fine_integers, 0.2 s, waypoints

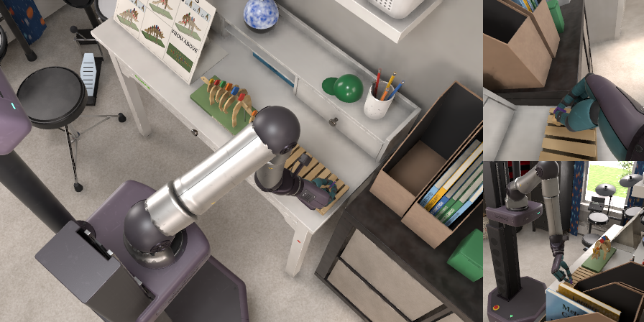R 535 -209 99, 79 -6 -61, -21 -96 -17, 0, tips 15 38 124, 16 54 125, 6 44 72, -10 41 64, -21 40 58. Base. Camera -90 -402 1509, 33 29 -90, 64 -77 -1
53535,-20864,9871,-27403,4102,-13514,0,1505,3839,12389,1630,5377,12546,648,4358,7180,-998,4053,6373,-2108,3968,5773,0,0,0

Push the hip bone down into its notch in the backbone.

53451,-21255,12105,-27453,4131,-13335,21,1606,4882,12025,1830,4277,12146,644,4370,6450,-983,4140,5690,-2124,4097,5244,60,0,1
